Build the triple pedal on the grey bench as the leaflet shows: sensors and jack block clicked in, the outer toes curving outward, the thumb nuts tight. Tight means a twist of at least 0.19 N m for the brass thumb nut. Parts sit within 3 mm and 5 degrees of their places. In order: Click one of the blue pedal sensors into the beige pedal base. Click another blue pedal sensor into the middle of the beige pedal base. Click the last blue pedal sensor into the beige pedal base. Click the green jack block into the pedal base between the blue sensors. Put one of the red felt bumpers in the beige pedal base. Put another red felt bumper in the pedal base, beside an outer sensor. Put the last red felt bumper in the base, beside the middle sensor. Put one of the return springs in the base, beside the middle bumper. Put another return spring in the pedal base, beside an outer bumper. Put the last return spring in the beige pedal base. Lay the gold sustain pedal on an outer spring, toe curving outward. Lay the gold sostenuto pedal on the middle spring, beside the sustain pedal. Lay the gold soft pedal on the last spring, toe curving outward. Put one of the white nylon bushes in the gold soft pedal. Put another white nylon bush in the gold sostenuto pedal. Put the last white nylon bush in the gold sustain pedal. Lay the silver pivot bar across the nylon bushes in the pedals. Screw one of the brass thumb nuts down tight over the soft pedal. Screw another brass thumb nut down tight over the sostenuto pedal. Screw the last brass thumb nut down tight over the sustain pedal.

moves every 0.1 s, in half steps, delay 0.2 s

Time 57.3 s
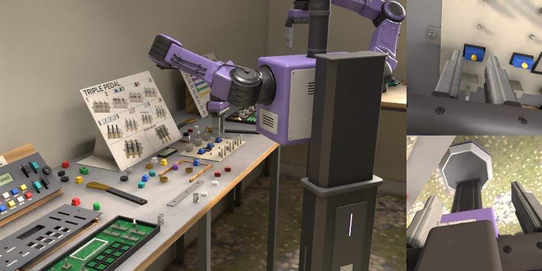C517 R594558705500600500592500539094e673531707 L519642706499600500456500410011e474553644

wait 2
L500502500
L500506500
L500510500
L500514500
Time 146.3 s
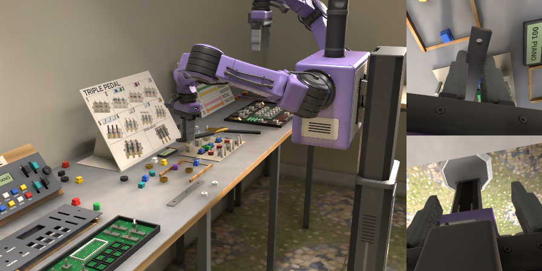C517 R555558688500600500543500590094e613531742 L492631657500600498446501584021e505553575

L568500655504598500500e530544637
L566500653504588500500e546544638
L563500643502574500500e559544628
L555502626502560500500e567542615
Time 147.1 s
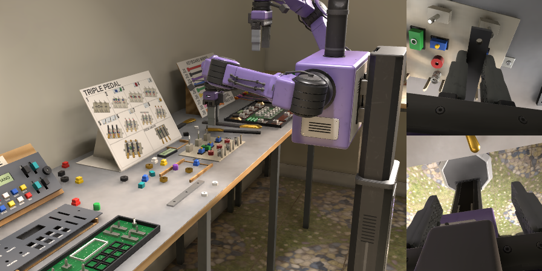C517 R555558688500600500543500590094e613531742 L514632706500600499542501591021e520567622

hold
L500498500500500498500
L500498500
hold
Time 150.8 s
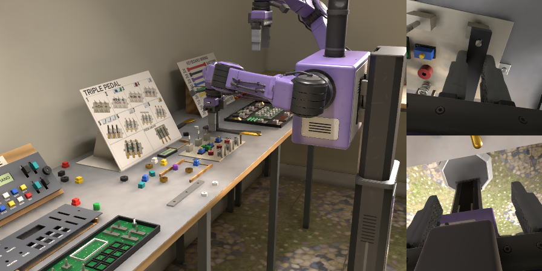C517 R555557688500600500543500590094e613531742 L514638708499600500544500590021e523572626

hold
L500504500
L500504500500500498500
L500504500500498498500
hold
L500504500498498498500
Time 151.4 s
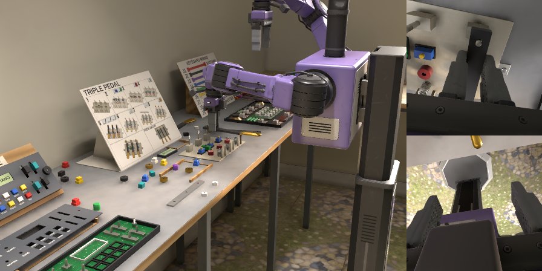C517 R555558688500600500543500590094e613531742 L514638708499600500544500590021e523571626

hold
L502506500
L502504498
L500504496
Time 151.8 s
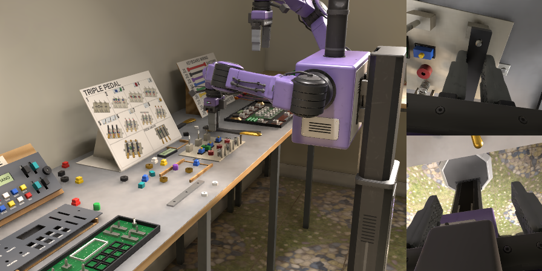C517 R555558688500600500543500590094e614531742 L515638708500600500542500591021e523571626

L498504498
hold
L500504498
hold
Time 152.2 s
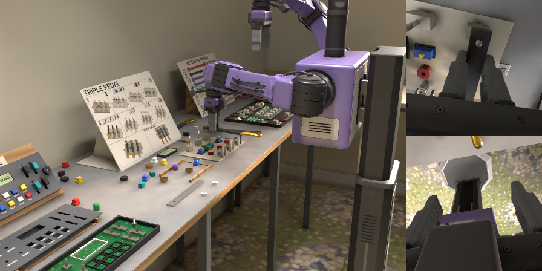C517 R555558688500600500543500590094e614531742 L515639708500600500542500591021e523571626

hold
L500506498498502498500
hold
L500504498
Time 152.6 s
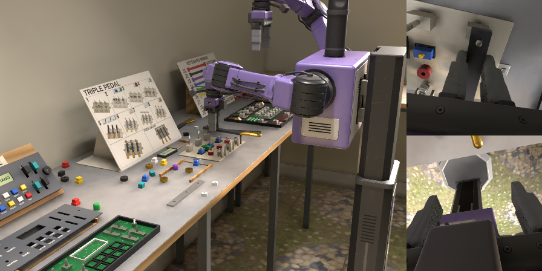C517 R555558688500600500543500590094e614531742 L515639708499600500543500591021e523571625

L498504500500502498500
L498504502
hold
L500504504
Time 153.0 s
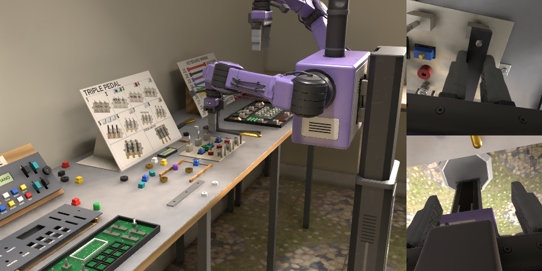C517 R556558688500600500543500590094e613531742 L515639708500600501544500590021e523571625

hold
L502504504
hold
L502506502
L504504502
L504504500
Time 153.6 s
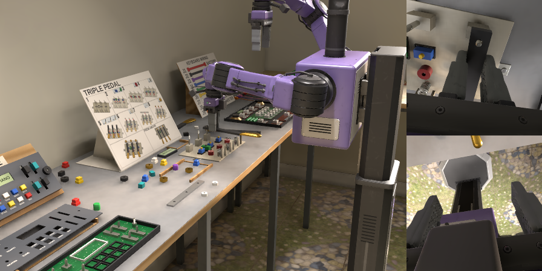C517 R555557688500600500543500590094e613531742 L515639708499600500543500590021e523572626

L502504502498500498500
hold
L500504500500498498500
L500504500500498498500
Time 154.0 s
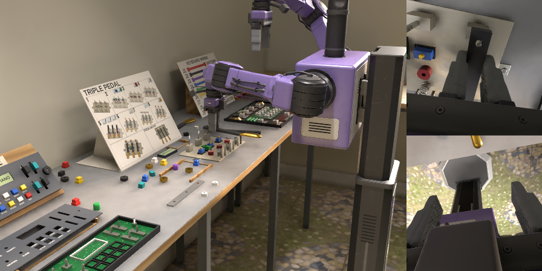C517 R555558688500600500543500590094e613531742 L515639708499600500543500590021e523571626

hold
L500504498498498498500
L500504496
hold
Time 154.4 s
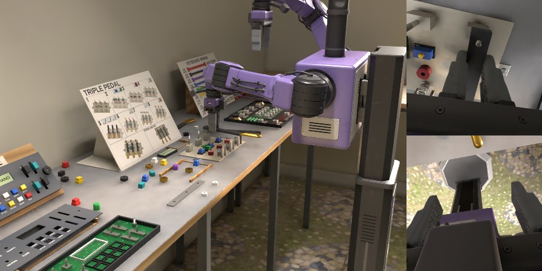C517 R555558688500600500543500590094e614531742 L515639708499600500542500591021e523571626

L500504498
hold
L500502500
L500502500
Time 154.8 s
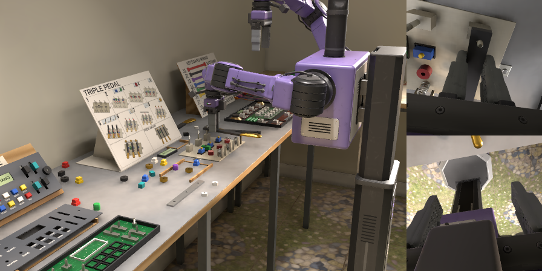C517 R555558688500600500543500590094e614531742 L515639708500600500542500591021e523572626

L500504500500502498500
L500504500
L500504500500502498500
L500504500500500498500
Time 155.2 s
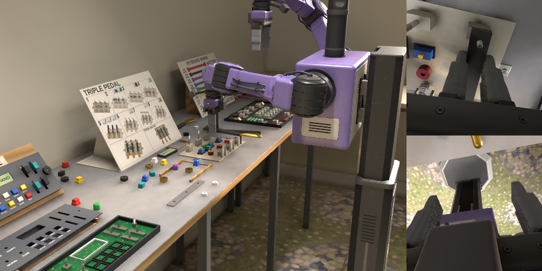C517 R555558688500600500543500590094e613531742 L515640708502600500542500591021e523572626

L502504500500500498500
L502502500500500496500
L502502500
L502502500
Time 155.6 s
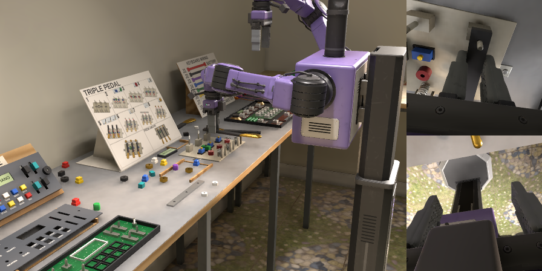C517 R555558688500600500543500590094e613531742 L515641708503600500543499590021e523573626

L500502500
L500504500500500498500
L500504500498502498500
hold
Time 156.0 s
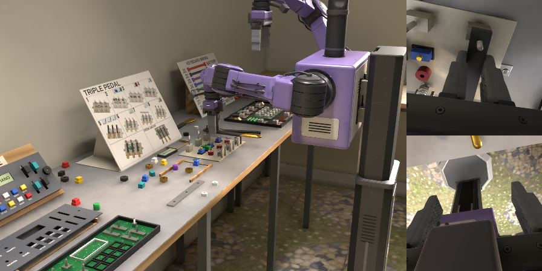C517 R555558688500600500543500590094e613531742 L515641708504600500543499590021e523573626

L502502500
L502502498500502500500
L502504498
L500504500500502498500
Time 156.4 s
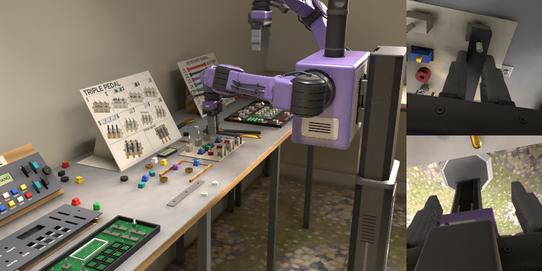C517 R555558688500600500543500590094e613531742 L515642708504600499544499590021e523574626

L502504500
L502504500
L502504500
L502506500
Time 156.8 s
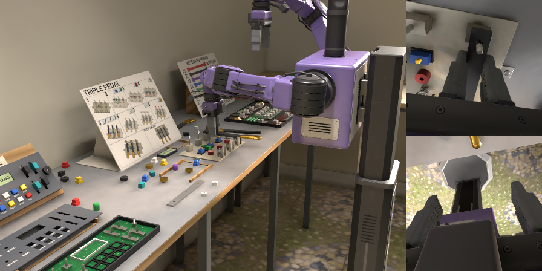C517 R555558688500600500543500590094e613531742 L515643708505600499545499589021e523574626

L502506500
hold
L500506498
hold
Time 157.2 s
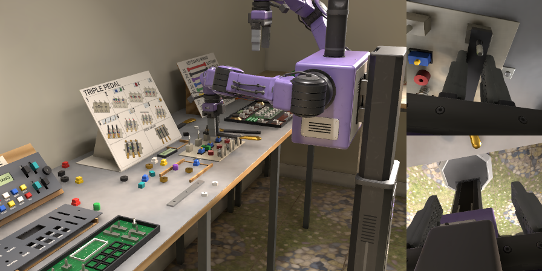C517 R555558688500600500543500590094e613531742 L515643708505600499545499589021e524575627

L500506498
L500506500500502500500
hold
L500504500500502498500
hold
L500500500500500500500
hold
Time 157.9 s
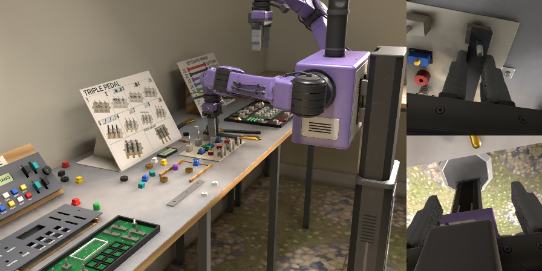C517 R555558688500600500543500590094e613531742 L515644708505600499545499589021e524575627

hold
hold
hold
L500500500500500500510
L500500500500500500506
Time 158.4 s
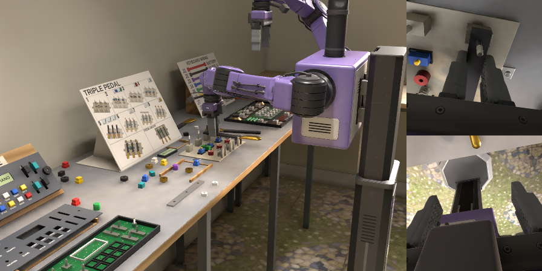C517 R555558688500600500543500590094e613531742 L515644708505600499545499589021e524575627

hold
hold
hold
hold
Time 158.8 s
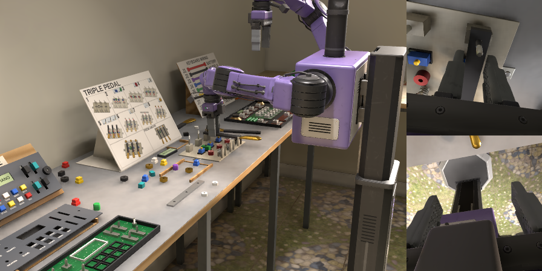C517 R555558688500600500543500590094e613531742 L515644708505600499545499589027e524575627

R499520512500512500460 L500478500
R499542528500528500460 L499452494
R496572550500554500460 L497428473500498500500
R496590564500578500471 L495420445500496500500
R496600570500596500500 L489428404500492500500e434434397
R496600568500606500500 L487438370500488500500e429438371
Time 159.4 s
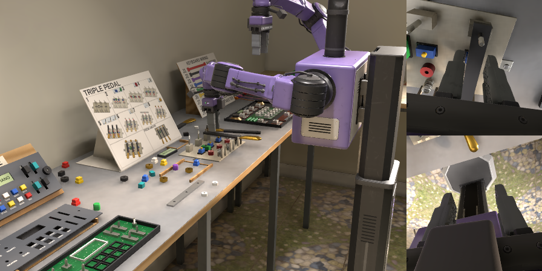C517 R555564692500600500557500582054e615535745 L515637707505600499545499589027e522570625

R495592562500608500500 L488450347498484500500e437446351
R495588560502610500500 L487452341498482500500e454450347
R497584558502610500500 L487456341498480500500e472456346
R497582558500610500500 L487456341498478500500e489460344
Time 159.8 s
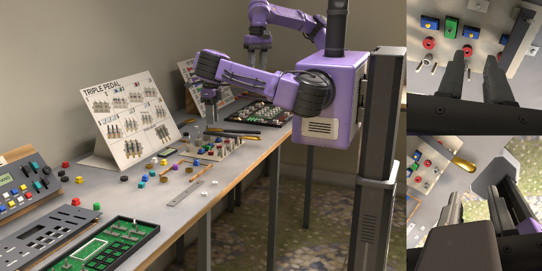C517 R554582705500600499595500532035e621546752 L512625686504600500539498592027e509559603

R497582556500610500500 L487456341496476500500e503468343
R495582556500610500500 L487456341496476500500e517478345
R495584556502610500500 L487456341496476500500e531486345
R495584560502610500500 L487458341496476500500e545498346
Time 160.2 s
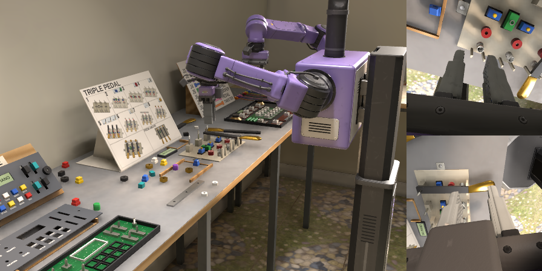C517 R554598716500600499593500464035e626556756 L509616658503600501526498597027e506551574

R497590562502610500500 L489456342496474500500e558508350
R496594566500608500500 L489458342496474500500e568528355
R496602564500602500500 L487456341498476502500
R495604560500592500500 L487456341496476502500
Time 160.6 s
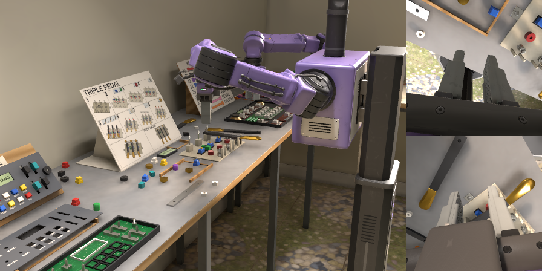C517 R553616728500600500540500409035e632566758 L506607625502600502509498600027e516552538

R497590544502570500500 L487456341496476500500
R499568526502546500500 L487458341496478500500
R499538510502524502500 L487458341496480500500
L486460347496482500500
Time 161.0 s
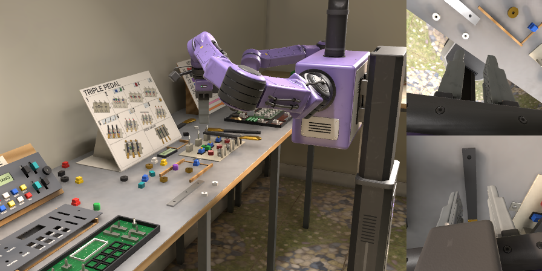C517 R552632737501600499492499400035e633570758 L504600600501600502495498600027e528561521

L488468382496486500500
L490478418
L493484443496494500500
L494486451
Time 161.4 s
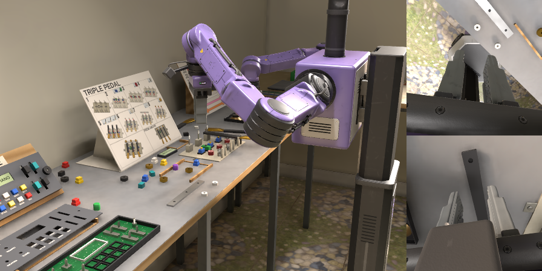C517 R552637738500600500481500402035e633571758 L502593573500600502484498599027e541577510

L496486451496496500500
L496486449498496502500
L496486447
L497490459500496500500
